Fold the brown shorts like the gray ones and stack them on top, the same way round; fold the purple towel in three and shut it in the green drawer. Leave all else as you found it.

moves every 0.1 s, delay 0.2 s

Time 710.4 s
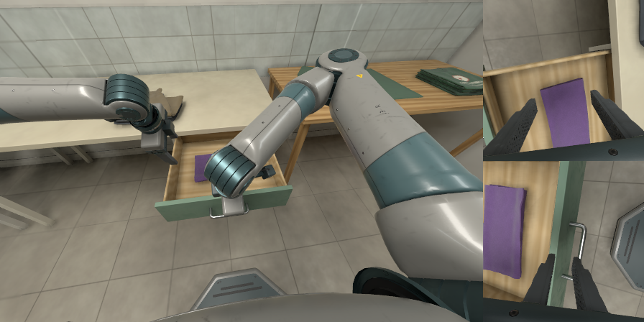C548 R491622314496594533512533407029e554540348 L438602354495592540489460591090e363532299 E492548

R497527490504500501500 L487491491
R497528492 L487491492499500500500
R498528494503500501500 L487492492
R499528496503500501500 L489493493
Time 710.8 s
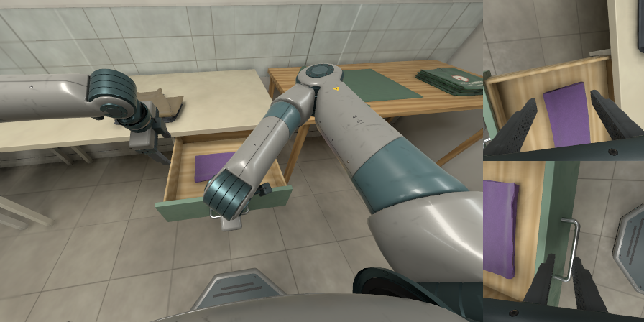C548 R490632311495593537512538408029e546548349 L433599352495592539488461591090e359531295 E492548

R500525497 L490494494499500500500
R501518497502500500500 L494495496
R501509498
hold
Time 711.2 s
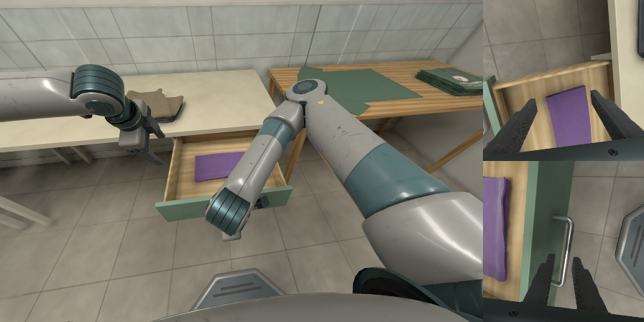C548 R489639310495592540512540409029e543556348 L430598350495593538488462592090e356531291 E492548

hold
hold
L501499499
hold
L502499499
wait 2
R501501500
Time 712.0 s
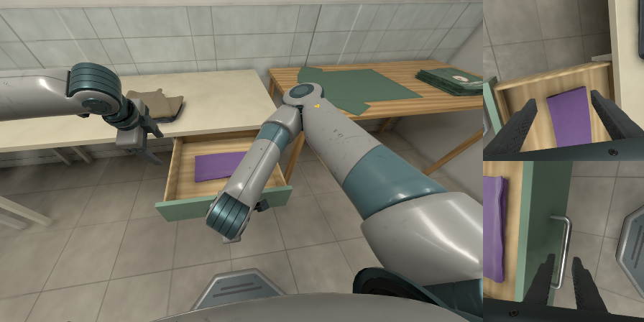C548 R489640310495591540512540409029e542557348 L430597350495593537488462592090e356531291 E492548

R501503501
R501505502
R501506502
R501506503
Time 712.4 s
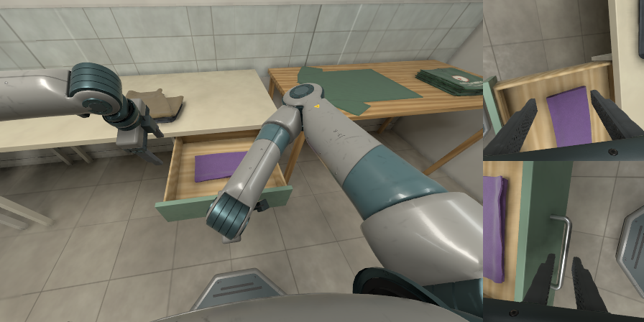C548 R489641311495591540512540409029e542558348 L430597350495593537488462592090e356531291 E492548

R500506502
R500507502
R500507502
R501507502
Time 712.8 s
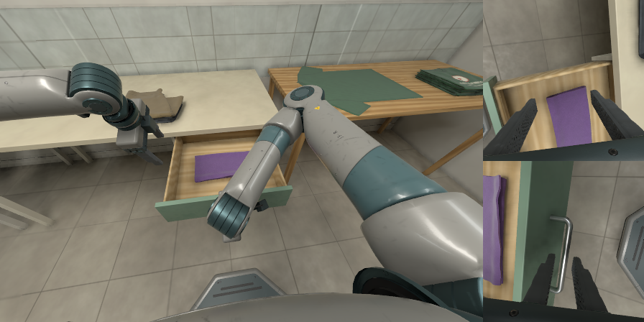C548 R489643312495591540512540409029e543559348 L430597350495593537488462592090e356531291 E492548

R501506502
R501506502
R500506503
R500506503
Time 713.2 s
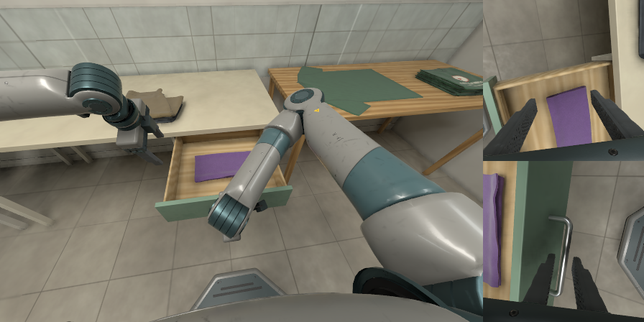C548 R489645312495592540512540409029e544561348 L430597350495593537488462592090e356531291 E492548

R500506503
R501506503
R501507502
R501507502
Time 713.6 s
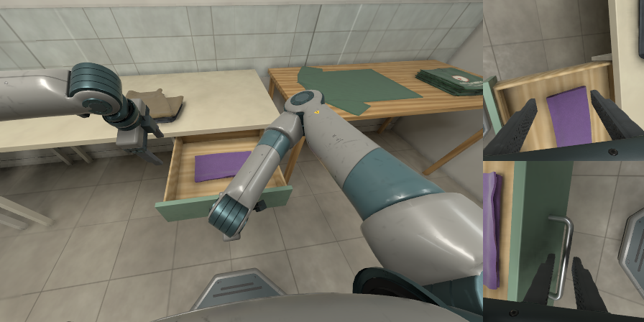C548 R489648314495591540512540409029e545562348 L430597350495593537488462592090e356531291 E492548

R501507502
R500506502
R500506502
R500505502
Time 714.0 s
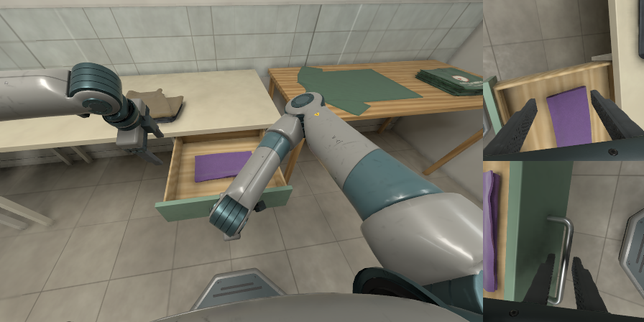C548 R489650315495591540512540409029e546564348 L430597350495593537488462592090e356531291 E492548

hold
hold
R501500500
R501500499501499500471
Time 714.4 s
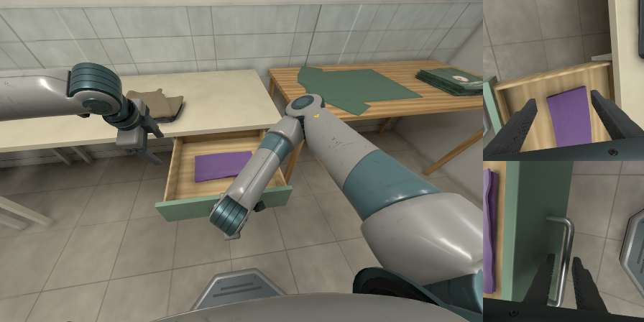C548 R489652315495591540512540409029e546565348 L430597350495593537488462592090e356531291 E492548

hold
hold
hold
hold
hold
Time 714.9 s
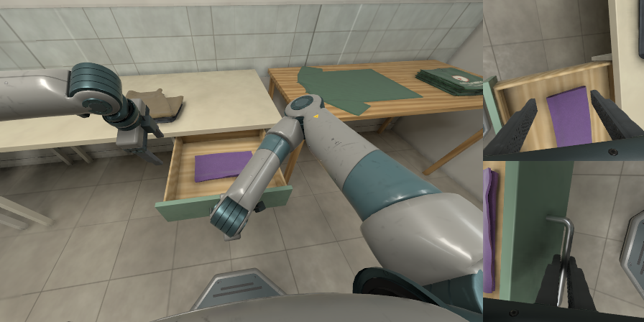C548 R489652315495591541513541410012e546565348 L430597350495593537488462592090e356531291 E492548

R500499502500501501500
R500499507
R499499513
R498499518
R498499521
R498499522
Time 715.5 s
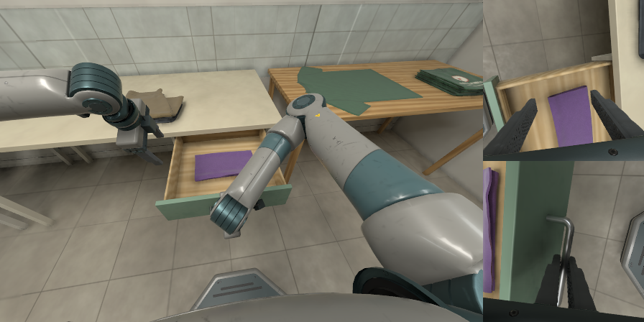C548 R489652318495591540513541410012e548564348 L430597350495593537488462592090e356531291 E492548

R498499524 L501499499
R497499525
R497499528
R497499529
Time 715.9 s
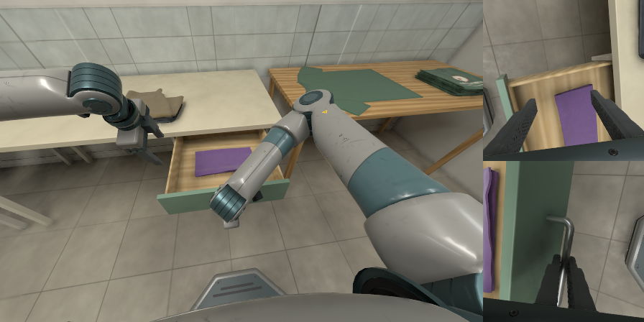C548 R488652325495591540513541410012e552562349 L430597350495593537488462592090e356531291 E492548

R497499531
R497499531
R497499532
R497499533
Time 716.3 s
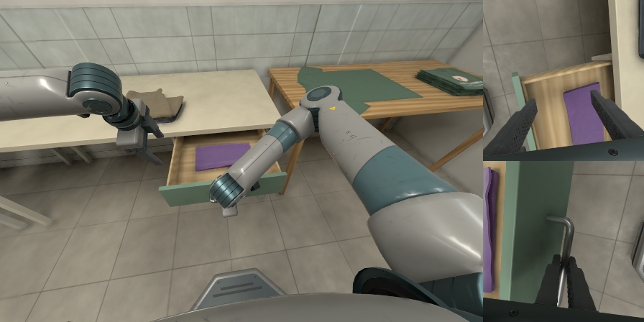C548 R486652334495591540513540409012e557559349 L430597350495593537488462592090e356531291 E492548

R497499534
R497499536
R497499536
R497499537
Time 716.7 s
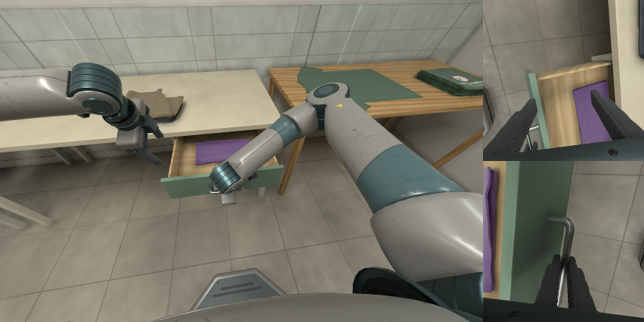C548 R485652344494591540513540409012e560557349 L430597350495593537488462592090e356531291 E492548

R497499537
R497499538
R497499538
R498499537
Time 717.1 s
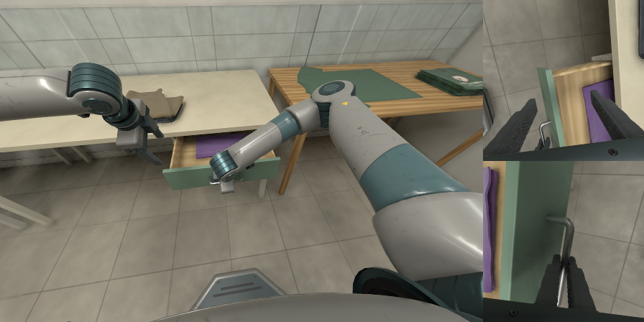C548 R483652355494592540513540409012e562556349 L430597350495593537488462592090e356531291 E492548

R498499537
R498499537
R498499537
R498499537
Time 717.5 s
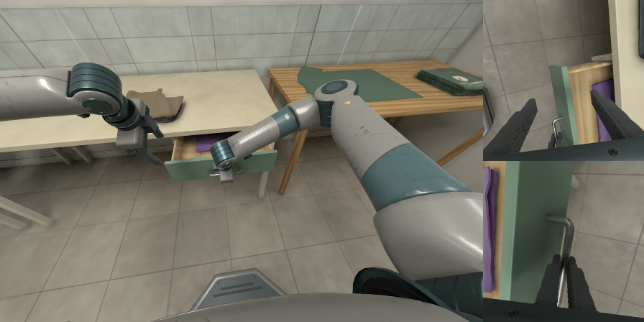C548 R482652366494592540513540409012e563556349 L430597350495593537488462592090e356531291 E492548

R499499535500502501500
R499499534
R499499533
R499499533
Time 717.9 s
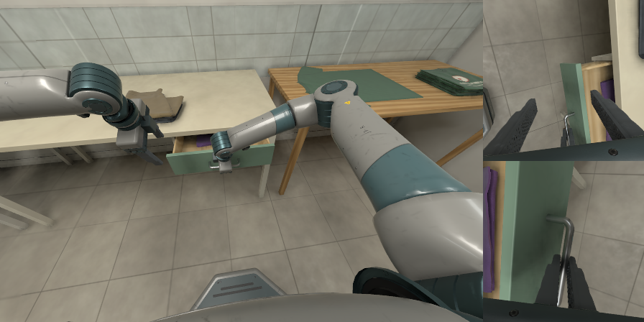C548 R480652379494592539513540409012e563556349 L430597350495593537488462592090e356531291 E492548

R500499532
R500499531
R500499529
R501499528
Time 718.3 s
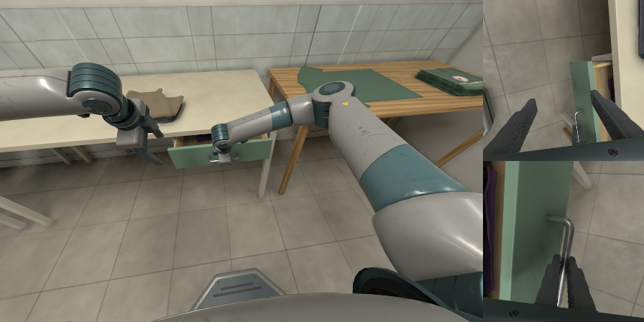C548 R479652387494592539513540409012e561557349 L430597350495593537488462592090e356531291 E492548

R501499526
R501499525
R502499524
R502499522
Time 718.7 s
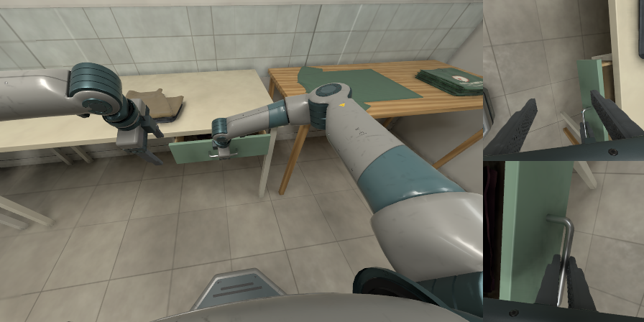C548 R478652395494592539513540409012e560558349 L430597350495593537488462592090e356531291 E492548

R502499519
hold
hold
hold
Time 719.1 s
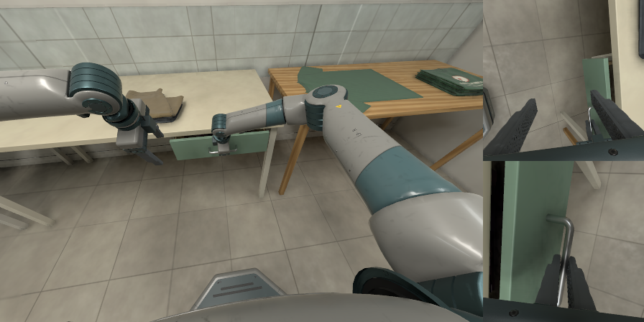C548 R477652400493592539513540409012e558559349 L430597350495593537488462592090e356531291 E492548

hold
R505499503
R505499504
R505499506
R504499507
R504499507
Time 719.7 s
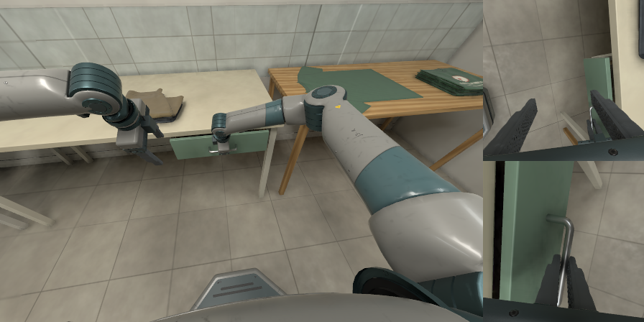C548 R477652401493592539513540409012e558559349 L430597350495593537488462592090e356531291 E492548

R504499507
R504499507
R504499507
R505499507
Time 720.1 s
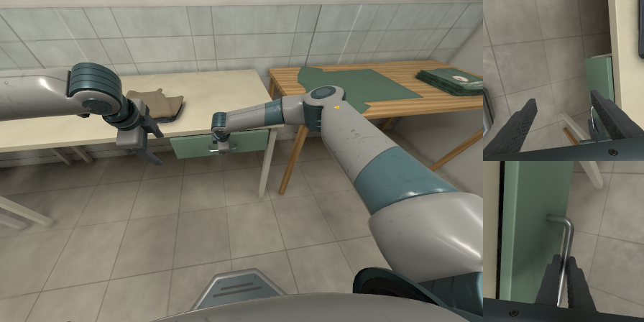C548 R477652403493592539513540409012e557560349 L430597350495593537488462592090e356531291 E492548

R505499506
R505499507
R505499507
R505499507
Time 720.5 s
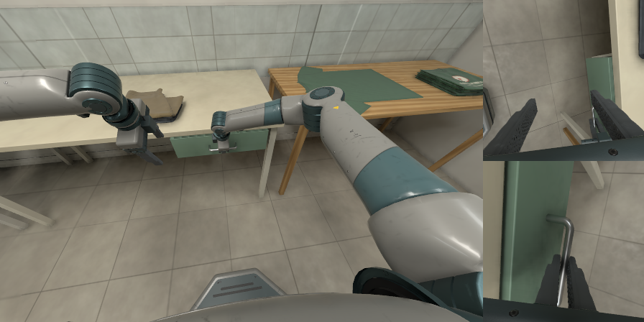C548 R477652404493592539513540409012e556560349 L430597350495593537488462592090e356531291 E492548

R505499507
R505499507
R505498508
R505498508
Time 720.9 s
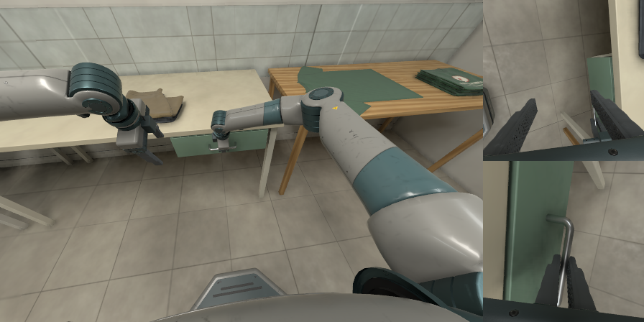C548 R477652406493592539513540409012e556560349 L430597350495593537488462592090e356531291 E492548

R505498508
R505498508
R505498509
R505498511
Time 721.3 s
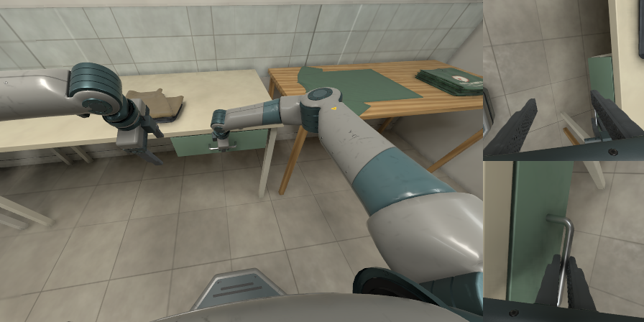C548 R476652407493592539513539409012e555561349 L430597350495593538488462592090e356531291 E492548

R501500500500500500500
hold
hold
hold
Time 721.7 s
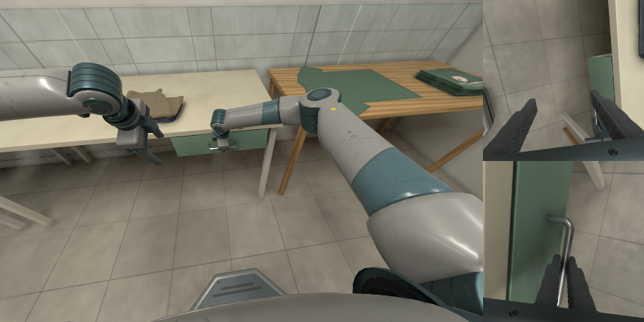C548 R476652407493592538513539409012e555561349 L430597350495593537488462592090e356531291 E492548

hold
hold
R501499499500500500500
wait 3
R500499499500500500516
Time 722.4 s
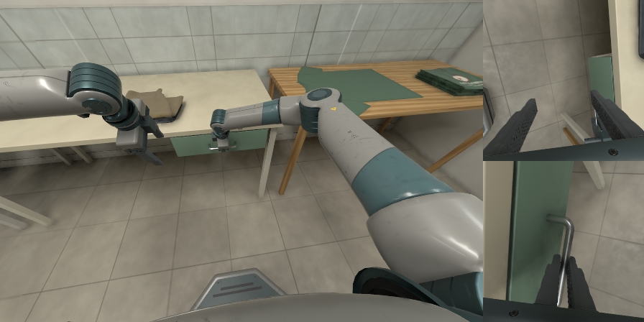C548 R476652406493592538513539409012e555561349 L430597350495593537488462592090e356531291 E492548

hold
hold
hold
R501498499
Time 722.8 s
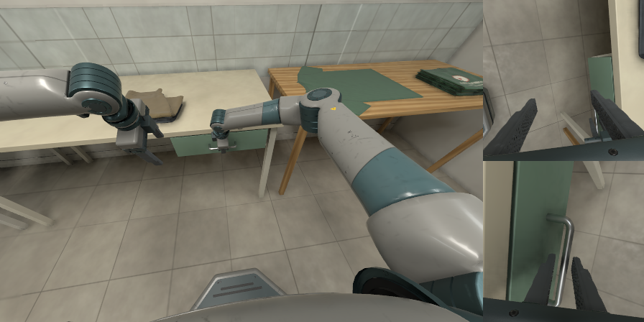C548 R476652406494592538513539409028e555561349 L430597350495593537488462592090e356531290 E492548

R502492497
R502486495
R503478492
R503474489501500500508
R503472486
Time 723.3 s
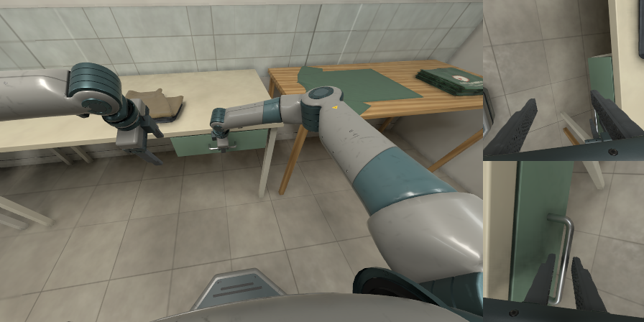C548 R476648405493592539513539409028e556559349 L430597350495593537488462592090e356531290 E492548

R504470483501501500518
R507469480
R510468478500501500516e515475499
R513467476501501500500e516476499
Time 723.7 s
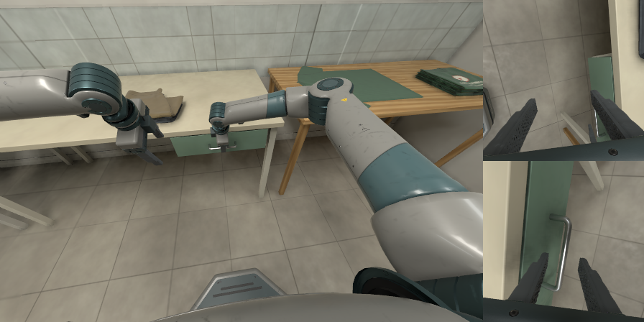C548 R477640400494592540513540409050e560553349 L430597350495593537488462592090e356531290 E492548

R516467474501501500506e519475498
R519468474
R521470474500501500503
R524472475499501499500
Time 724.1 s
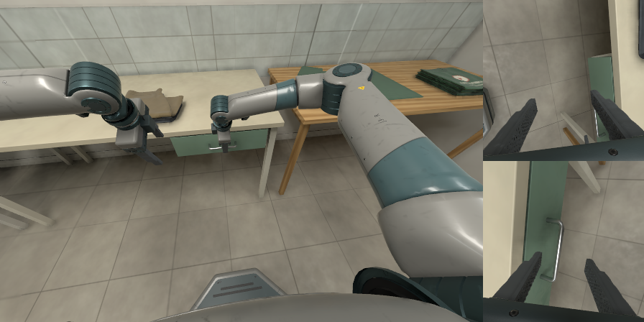C548 R481629393494591541512542410073e566544348 L430597350495593537488462592090e356531291 E492548

R525472475499500499503
R528473476498500499500
R531474477498500500503
R533476478
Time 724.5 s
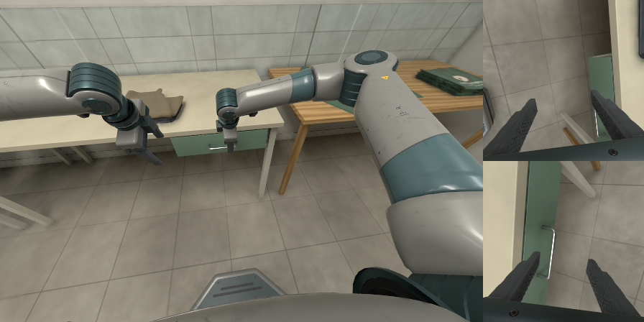C548 R489620385494591541512541410079e575538347 L430597350495593537488462592090e356531290 E492548

R535477479499500500503
R536479480e534483488
R537481481499500499500e535484487
R536483483
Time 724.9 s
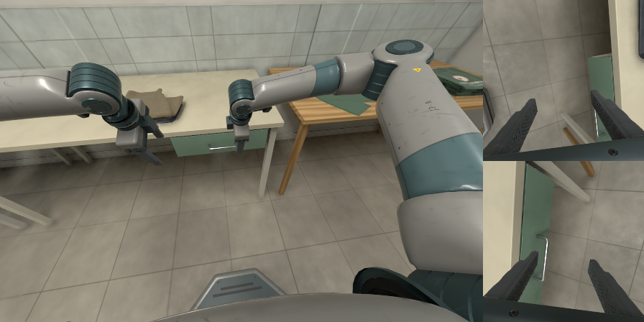C548 R499613378494592540512540409085e586533343 L430597350495593537488462592090e356531291 E492548

R536485484498500499504
R534487486
R533488487
R531490488499500500500
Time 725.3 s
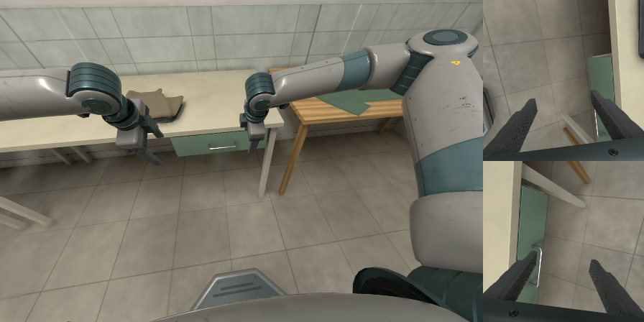C548 R512608373495592538512539409089e597529339 L430597350495593537488462592090e356531291 E492548

R528492490
R520494493
R512496496
hold
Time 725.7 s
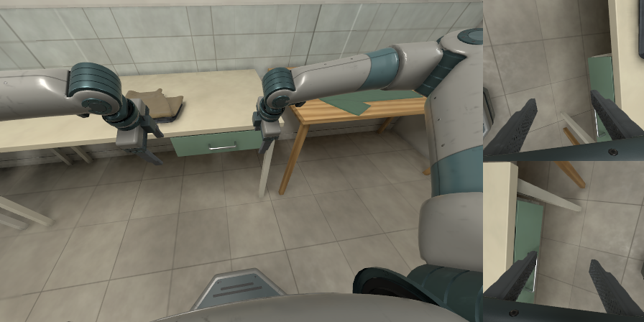C548 R520605370494592538512538408089e606528334 L430597350495593537488462592090e355531291 E492548

hold
hold
hold
hold
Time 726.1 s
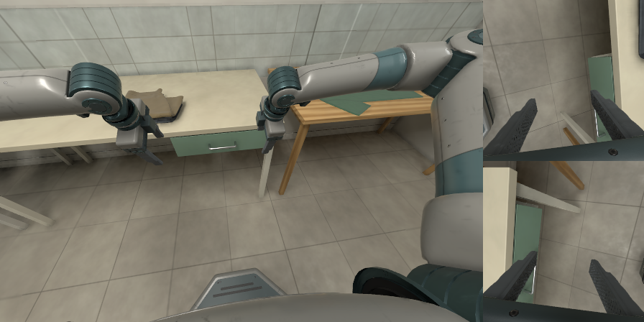C548 R521605369495592538512538408089e607528334 L430597350495593537488462592090e356531291 E492548

hold
hold
hold
hold
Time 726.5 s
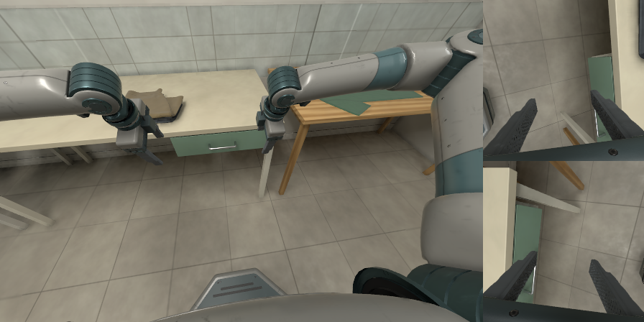C548 R521605369495593538512538408089e607528334 L430597350495593537488462592090e356531291 E492548

hold
hold
hold
hold
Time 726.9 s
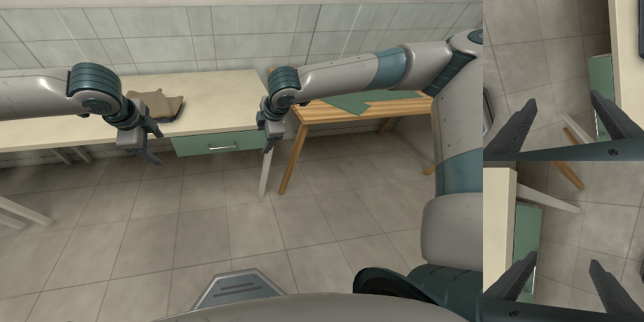C548 R521605369495593538512538408089e607528334 L430597350495593537488462592090e356531291 E492548

done
